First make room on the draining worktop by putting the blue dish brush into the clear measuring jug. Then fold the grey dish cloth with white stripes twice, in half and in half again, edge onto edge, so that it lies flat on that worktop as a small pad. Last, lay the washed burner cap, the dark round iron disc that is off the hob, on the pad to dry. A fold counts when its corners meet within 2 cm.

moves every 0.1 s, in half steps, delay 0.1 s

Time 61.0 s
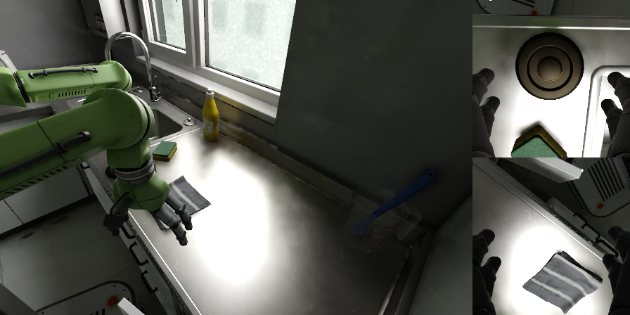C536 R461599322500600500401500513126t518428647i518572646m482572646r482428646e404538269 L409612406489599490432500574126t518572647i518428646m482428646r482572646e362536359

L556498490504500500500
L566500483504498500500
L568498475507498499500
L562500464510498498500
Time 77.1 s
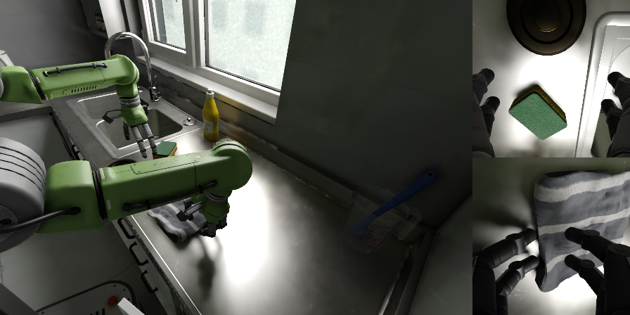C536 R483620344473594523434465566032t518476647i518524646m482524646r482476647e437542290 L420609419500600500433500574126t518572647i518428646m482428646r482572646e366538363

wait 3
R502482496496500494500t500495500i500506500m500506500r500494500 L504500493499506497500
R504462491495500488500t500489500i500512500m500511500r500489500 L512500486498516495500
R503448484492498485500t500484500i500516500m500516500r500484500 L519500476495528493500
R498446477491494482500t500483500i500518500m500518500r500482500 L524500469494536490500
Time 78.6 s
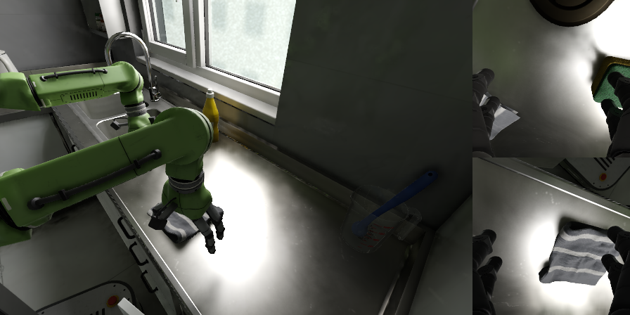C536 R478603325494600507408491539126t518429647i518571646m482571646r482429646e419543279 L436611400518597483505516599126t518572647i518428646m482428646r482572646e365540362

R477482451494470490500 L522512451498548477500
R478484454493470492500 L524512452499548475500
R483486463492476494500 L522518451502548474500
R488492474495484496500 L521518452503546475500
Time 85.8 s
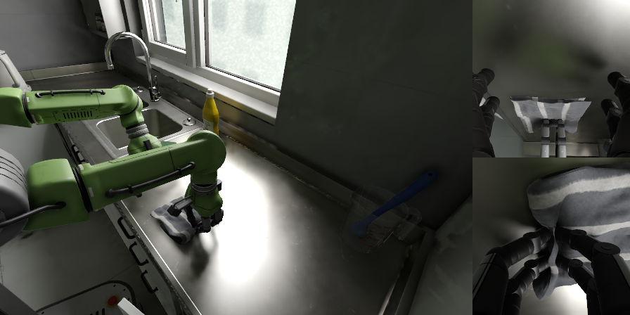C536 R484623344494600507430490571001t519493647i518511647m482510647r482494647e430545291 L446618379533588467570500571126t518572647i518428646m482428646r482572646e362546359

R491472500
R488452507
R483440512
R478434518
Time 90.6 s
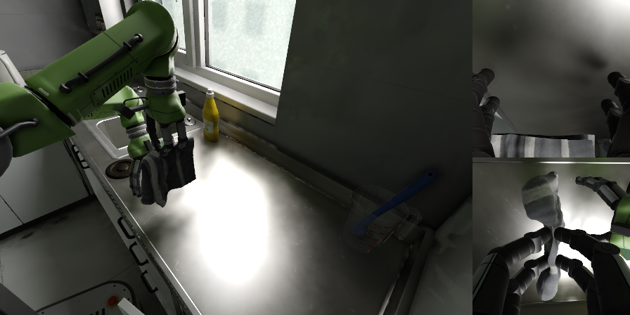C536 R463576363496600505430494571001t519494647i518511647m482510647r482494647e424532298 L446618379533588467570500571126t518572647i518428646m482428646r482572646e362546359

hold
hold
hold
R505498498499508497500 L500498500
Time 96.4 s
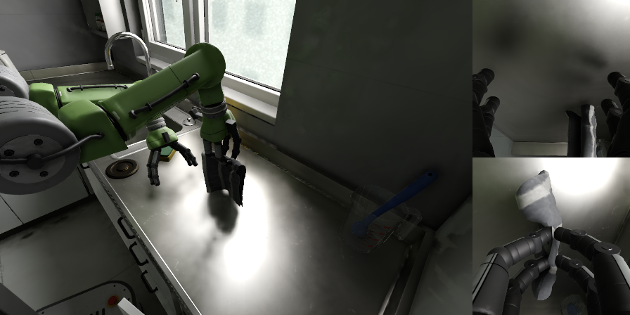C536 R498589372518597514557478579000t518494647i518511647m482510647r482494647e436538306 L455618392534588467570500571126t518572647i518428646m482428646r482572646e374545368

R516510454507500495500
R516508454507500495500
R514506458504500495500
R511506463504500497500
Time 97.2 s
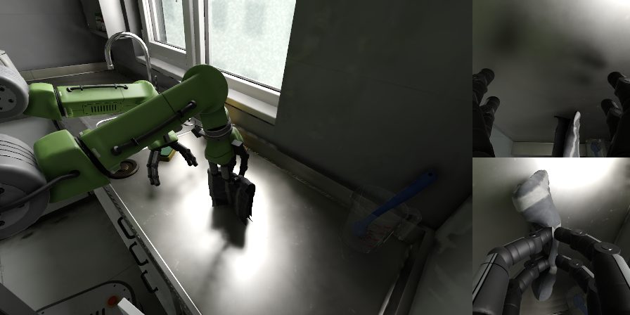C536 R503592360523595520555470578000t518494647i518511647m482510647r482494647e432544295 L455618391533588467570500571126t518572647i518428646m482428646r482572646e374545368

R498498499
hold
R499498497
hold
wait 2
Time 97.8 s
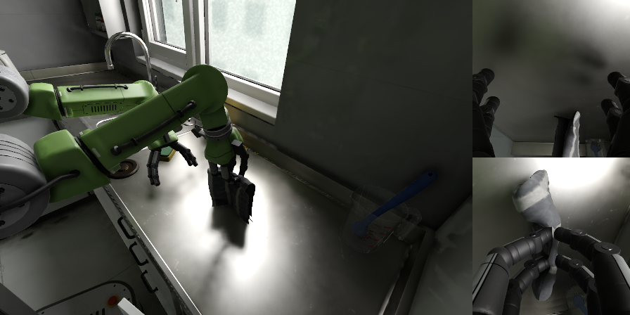C536 R503592360523595520555470578000t518494647i518511647m482510647r482494647e432544295 L455618392533588467570500571126t518572647i518428646m482428646r482572646e374545368

hold
R497494501499500502500 L518500491499496497500
R497488501 L535502484498490495500
R497484501500500504500 L546504478495486493500
R497484501499500506500 L549504477495486493500
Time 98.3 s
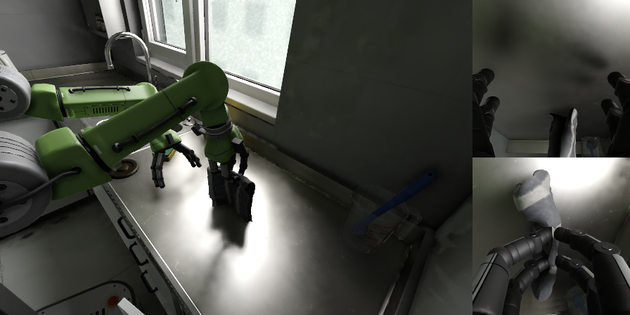C536 R503591360521596520555472578000t518494647i518511647m482510647r482494647e433543296 L462619389538586467566500575126t518572647i518428646m482428646r482572646e375546368

R496482503497500505500 L552502476495486493500
R496482503497498505500 L552502476495486493500
R496484505497498505500 L548502475493488492500
R496486505497500505500 L543504472494492490500
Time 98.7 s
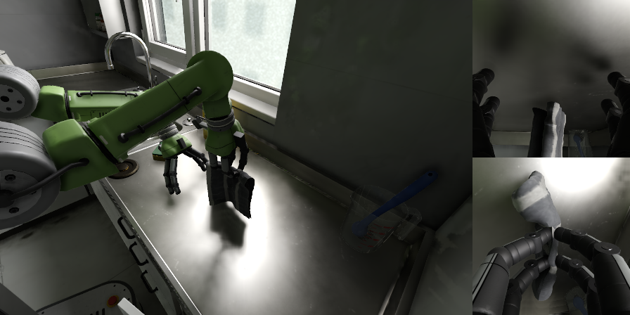C536 R502588361518597518556475579000t518494647i518511647m482510647r482494647e435542297 L471619385544584467560500580126t518572647i518428646m482428646r482572646e379546368

R494486504497500505500 L541502471495496488500
R494486504499498506500 L536504471494498490500
R494486504499498506500 L534500472494500490500
R496488505497500505500 L528502476495500491500
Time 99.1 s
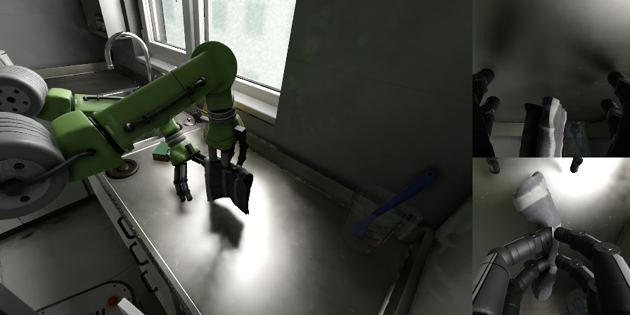C536 R501585362513598517556479580000t518494647i518511647m482510647r482494647e437539300 L481620378551578464557500582126t518572647i518428646m482428646r482572646e383546369

R496492503 L516500486496500494500
hold
hold
hold
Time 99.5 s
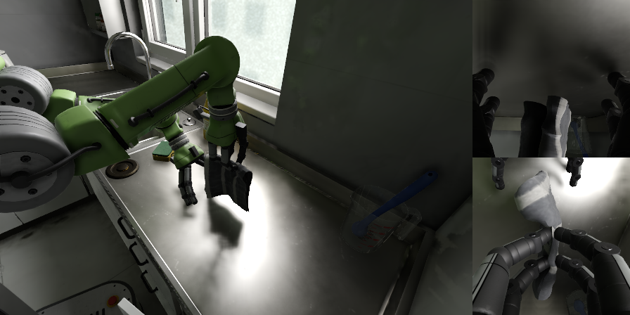C536 R501584363512598516557480580000t518494647i518511647m482510647r482494647e438538301 L484620377553576463557500582126t518572647i518428646m482428646r482572646e384546369

hold
hold
L499500497
hold
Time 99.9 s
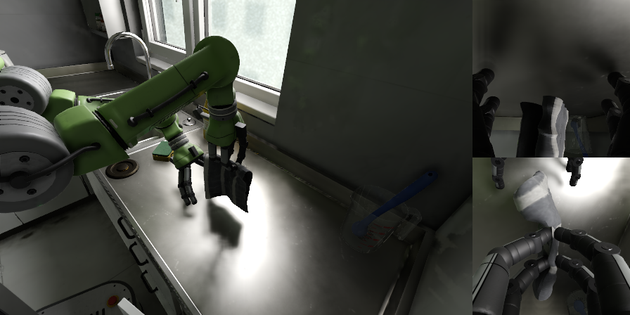C536 R501584363512598516557480580000t518494647i518511647m482510647r482494647e438538301 L483620377553576463557500582126t518572647i518428646m482428646r482572646e384546369

hold
L498498499
hold
hold
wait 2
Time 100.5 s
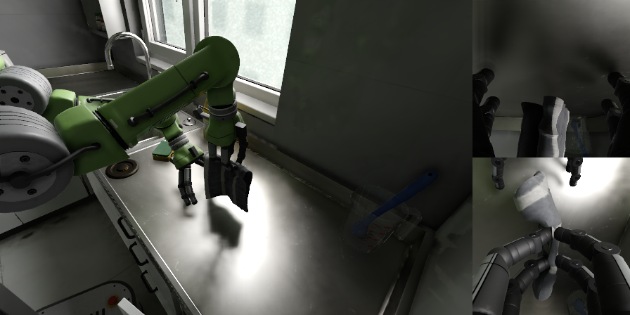C536 R501584363512598516557480580000t518494647i518511647m482510647r482494647e438538301 L483620377553576463557500582126t518572647i518428646m482428646r482572646e384546369

hold
R497500496 L513498491
L529500485
R495504493 L539500488
R494506490503500499500 L542498496
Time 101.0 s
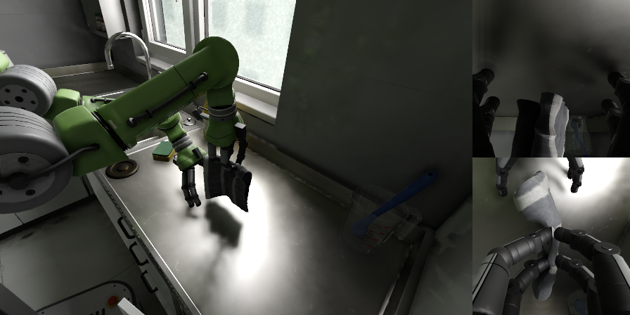C536 R500585362512598516557480580000t518494647i518511647m482510647r482494647e438539300 L489621375553576463557500582126t518572647i518428646m482428646r482572646e389545370

R490506484505500498500 L539498515
R486506480507500495500 L533498532
R479514474507500495500 L526498542
R477520471510500494500 L522498542
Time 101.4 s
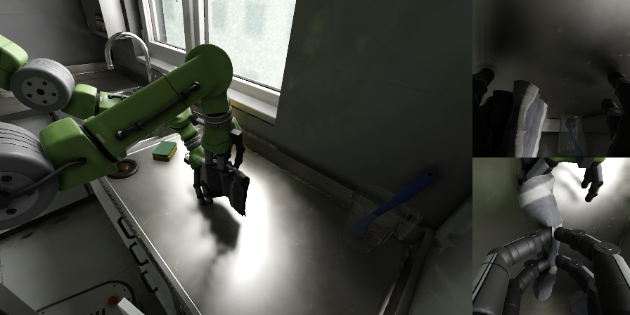C536 R498587359514597519556476579000t518494647i518511647m482510647r482494647e435541297 L495621379553576463558500582126t518572647i518428646m482428646r482572646e396543373

R476524468510500494500 L515498537
R475530465508500493500 L511498532
R476534466506502492500 L505498522
R477536469506502492500 L499498515
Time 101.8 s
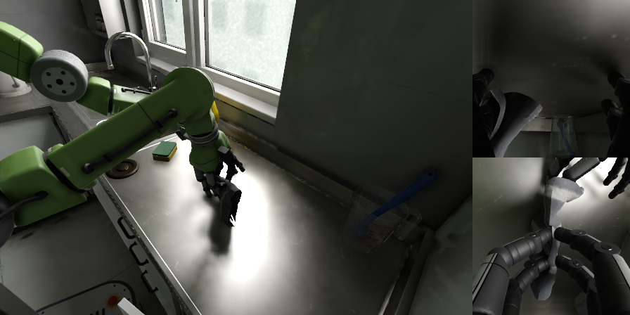C536 R494592353519595525555469577000t518494647i518511647m482510647r482494647e426547288 L499621387553576463558500582126t518572647i518428646m482428646r482572646e403539379

R480532472504502491500 L496498509
R483526476 L496496505
R489514486502500496500
R495504496
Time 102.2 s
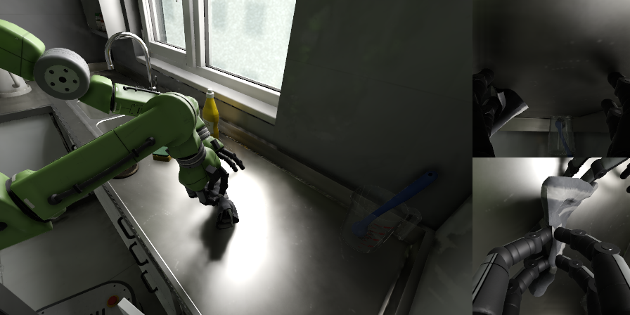C536 R490599348524593528554464576000t518494647i518511647m482510647r482494647e417551280 L498621388553576463557500582126t518572647i518428646m482428646r482572646e404538380

L500498500
R498500499
hold
hold
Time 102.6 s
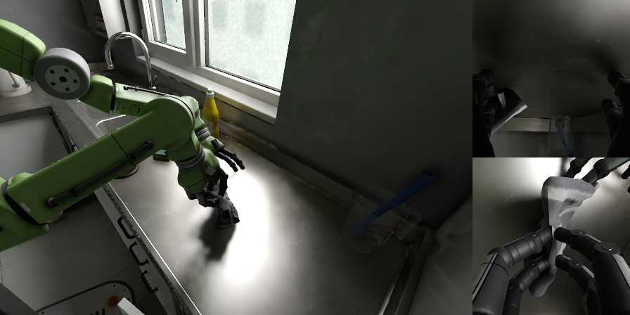C536 R490599348524593528554463576000t518494647i518511647m482510647r482494647e417551280 L499621389553576463557500582126t518572647i518428646m482428646r482572646e404538380

hold
R490510488501500498500 L499498502
R482524478 L503498508
R479534470500502496500 L502498514
R479534470 L500498518
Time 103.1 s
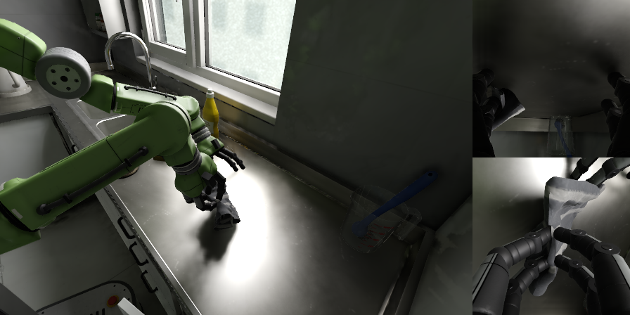C536 R489601346525593528553463576000t518494647i518511647m482510647r482494647e415552278 L499621389553576463557500582126t518572647i518428646m482428646r482572646e405538381

R478534472502502496500 L498498526
R480532472503502495500 L494498535
R486524480 L481498540502500501500
R489516486 L467496540503500504500
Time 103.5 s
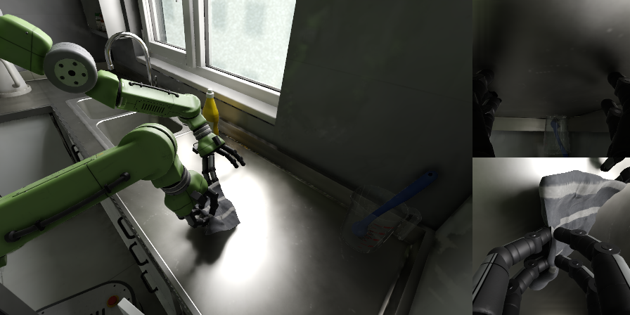C536 R485608340528592528553461575000t518494647i518511647m482510647r482494647e408554272 L499621395553576463557500582126t518572647i518428646m482428646r482572646e407535385

R491512491 L456496534
R493508492 L456496534503500504500
R496506494 L457498528
R495504496 L468496524
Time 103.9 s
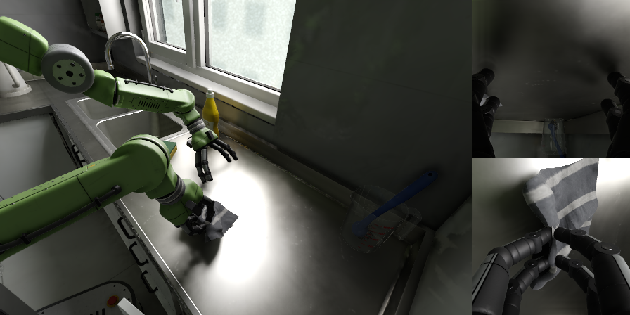C536 R483612338529591528553460575000t518494647i518511647m482510647r482494647e406554270 L491620404551578464557500582126t518572647i518428646m482428646r482572646e401538386

R497504496 L480498513
L493498505502500501500
L496500498
hold
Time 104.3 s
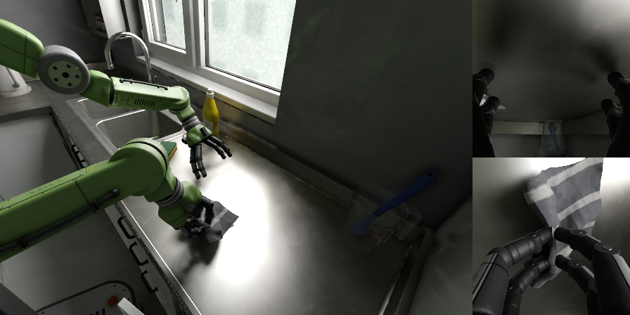C536 R483612337529591528553460575000t518494647i518511647m482510647r482494647e405554270 L487620407551579465557500582126t518572647i518428646m482428646r482572646e399538387

L495498496
R495508493 L481496484501500503500
R489520486503500499500 L464496469503500504500
R486528480504498500500 L447496454504500506500
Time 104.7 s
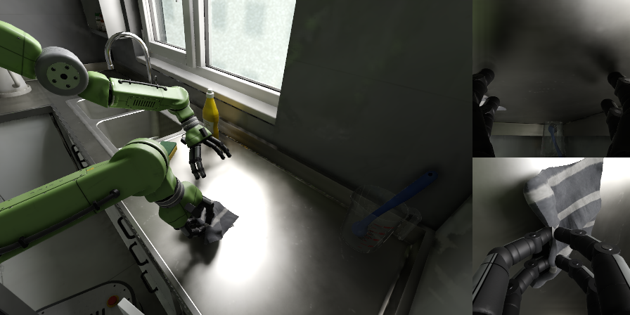C536 R483613337529591528553460575000t518494647i518511647m482510647r482494647e405554270 L486620406550579465557500582126t518572647i518428646m482428646r482572646e397539385

R484528479 L436496444505500507500
R486522480504498502500 L434496439505500507500
R490518484 L436498435505500507500
R493510492 L442498432504500506500
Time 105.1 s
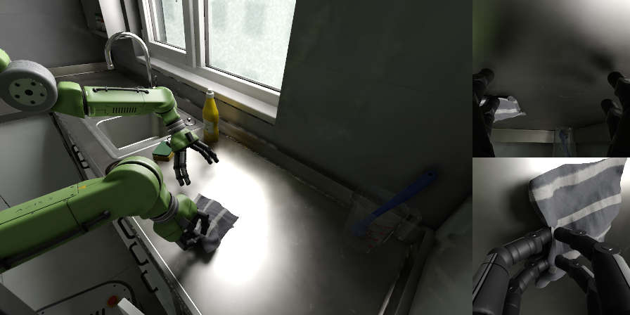C536 R480619333528591531552459574000t518494647i518511647m482510647r482494647e401554267 L474620395546583468557500582126t518572647i518428646m482428646r482572646e383545373

R497504496 L447500432504500506500
L457498443504502506500
L467498457502502505500
L482498478
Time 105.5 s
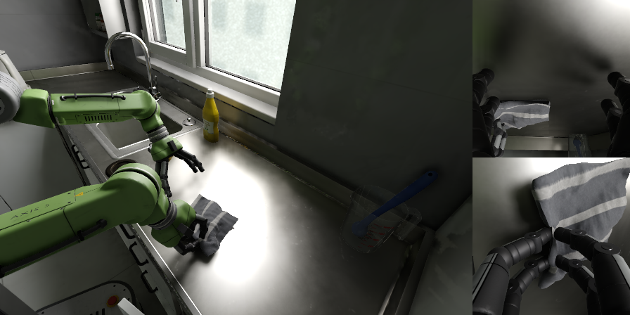C536 R479620332527591532552458574000t518494647i518511647m482510647r482494647e401554267 L462619381542586472557499582126t518572647i518428646m482428646r482572646e369547362

hold
hold
hold
Rt500512494m500482492r500518491
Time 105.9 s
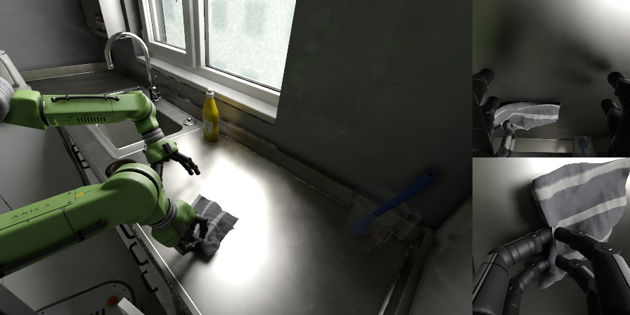C536 R479620332527591531553458574000t518494647i518511647m482510647r482494647e401554267 L460620379541587471557500582126t518572647i518428646m482428646r482572646e368547362

Rt500505496i500489494m500490495r500510494
Rt500491499i500504498m500505499r500493498
Rt500481500i500514500m500515500r500482500
Rt500480500i500517501m500518501r500480500
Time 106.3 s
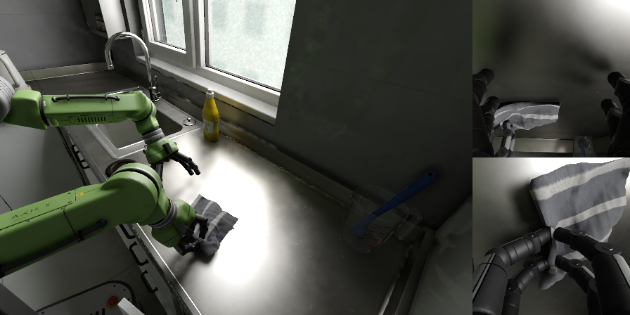C536 R479620332527591531552458574002t518492646i518510646m482510646r482492646e401554266 L460620379541587471557500582126t518572647i518428646m482428646r482572646e368547362

Rt500488500m500513501
Ri500506500m500505500r500494500
hold
Rt500501500
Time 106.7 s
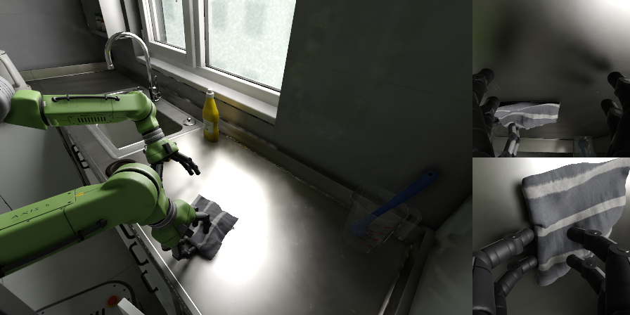C536 R479620332527591532553458574037t518474646i518527646m482526646r482474646e401554266 L461620379541587471557500582126t518572647i518428646m482428646r482572646e368547362

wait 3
R494480495498500504500t500493500i500506500m500506500r500494500e500502500 L491480505503500504500e498488499
R492458489496498505500t500488500i500511500m500512500r500488500 L481462511505498507500
R498442486494490504500t500484500i500516500m500516500r500484500 L472446517507496512500
R504444482490480502500t500483500i500518500m500518500r500482500 L467444522506490519500
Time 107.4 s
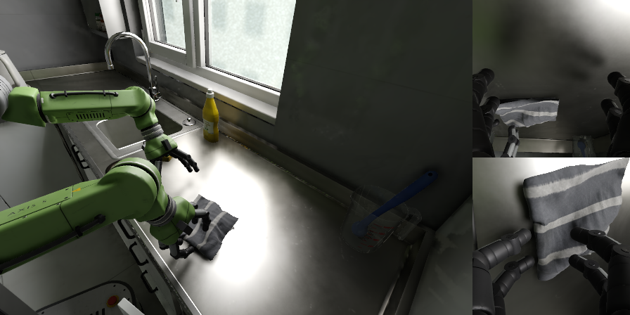C536 R479616331526592530553460575048t518468646i518532646m482531647r482469647e400554266 L459616380539588473557500582126t518572647i518428646m482428646r482572646e367545362

R517458484489466499500t500483500i500518500m500518500r500482500 L466458528501480521500
R529474485487456494500t500483500i500518500m500518500r500482500 L467478531497470521500
R535482488488450492500t500483500i500518500m500518500r500482500 L467490531495466520500
R535484488487448491500t500482500i500518500m500518500r500482500 L467492531495464520500
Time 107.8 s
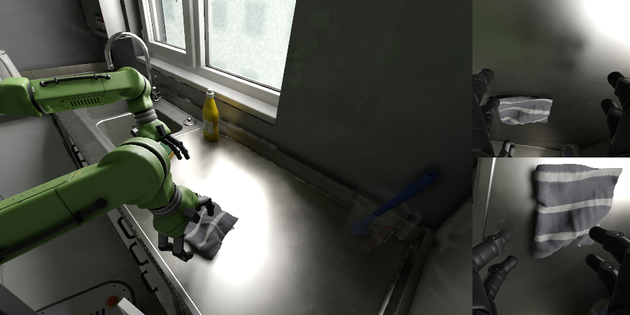C536 R483607327520594529530466589098t518443647i518556647m482556647r482444647e406554270 L451607387529593479542507590126t518572647i518428646m482428646r482572646e366542361

R535484488487446489500t500490500 L467492531497464521500
R534486485487446489500t500493500 L467494531497464521500
R534490485489448490500m500502500 L467494531497464519500
R536490486491448491500t500499500 L467494531497462519500
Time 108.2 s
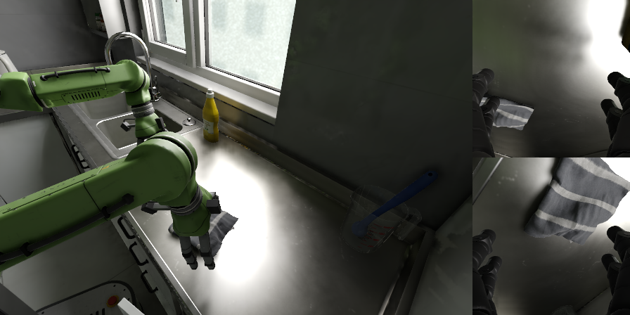C536 R489605325516595528497473596126t518429647i518571647m482571647r482429647e411553273 L445606393522596483519513597126t518572647i518428646m482428646r482572646e367540362

R535494488491446491500 L467496531500462518500
R535494488491446491500 L468498529500464518500
R536494486493446492500 L468500529501464516500
R534494485494446490500 L467498531501462516500
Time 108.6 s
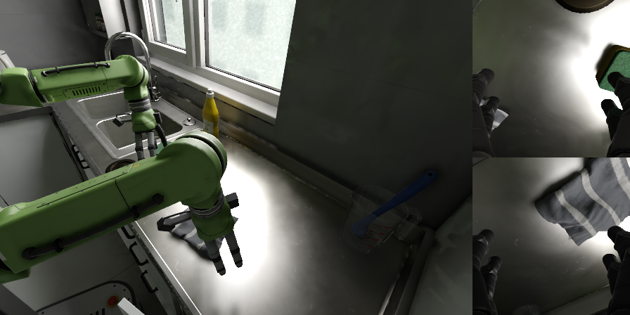C536 R497603323511596527459480589126t518428647i518572647m482572647r482428647e419551276 L438606399514598486491515598126t518572647i518428646m482428646r482572646e367538363

R534498485494446490500 L465500530503462517500
R533500487494446490500 L467500531504462515500
R536502486495446491500 L468502529505462516500
R536504486495446491500 L468502529505462516500
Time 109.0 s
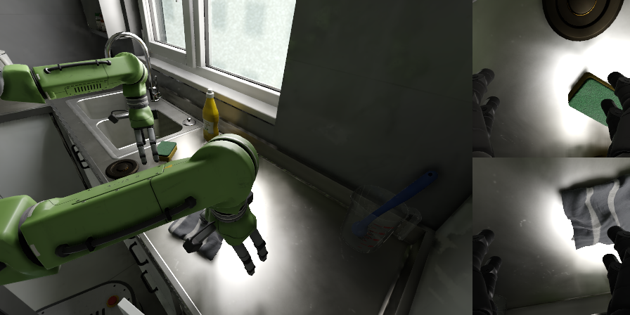C536 R505603320506596526424487563126t518428647i518572647m482572647r482428647e430548278 L431606407505599491459510591126t518572647i518428646m482428646r482572646e368536364

R534504485495448491500 L470502530506464514500
R533504487497448492500 L472502526505468512500
R533506487497446492500 L477502520505474509500
R536510486499446493500 L485502513504482506500
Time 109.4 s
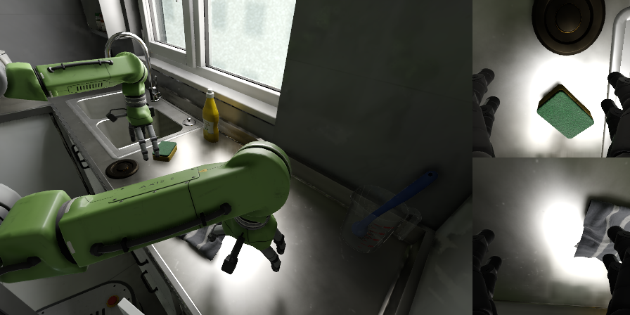C536 R512605317501597526405493530126t518428647i518572647m482572647r482428647e439545279 L425607413497600495437502578126t518572647i518428646m482428646r482572646e369536365

R535512488499446493500 L492500507
R533512487499446493500
R530510488499452493500 L498498499500500500500
R525508490501460494500
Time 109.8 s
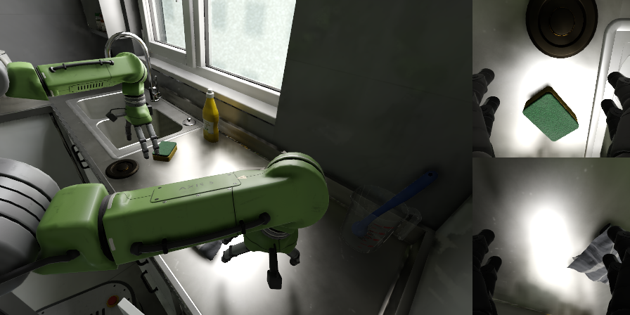C536 R519607315496597525400497496126t518428647i518572647m482572647r482428647e446541280 L423607414495600496433500574126t518572647i518428646m482428646r482572646e369536366

R517506493501470494500
R510504494500480496500
R504500495499490497500
R501498498
